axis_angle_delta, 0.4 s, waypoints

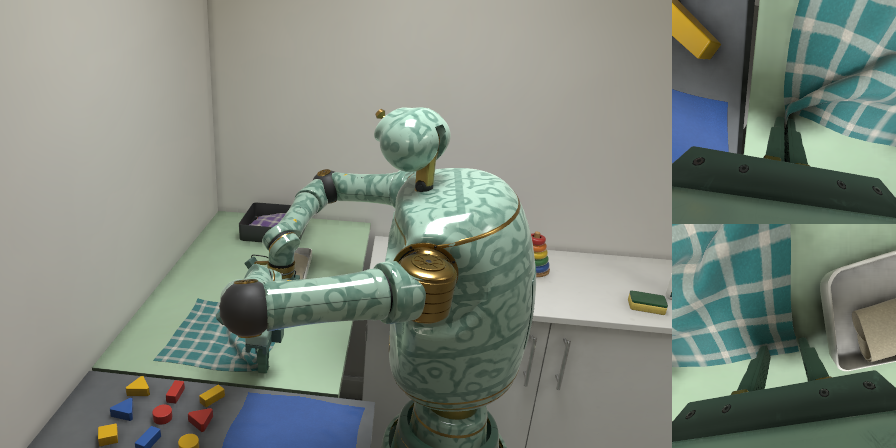R 444 -98 14, 0 1 -100, 2 -100 -1, 41. L 434 115 15, 0 0 -100, 1 -100 0, 3. Base. Camera 128 1188 857, 13 -91 -40, -99 -15 3

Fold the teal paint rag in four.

right position: -0.5 0.7 0.0; rotation: -0.43 -0.05 -0.90 2.1
left position: 0.0 0.0 0.0; gripper: 0.0
base: 0.0 0.0 0.0
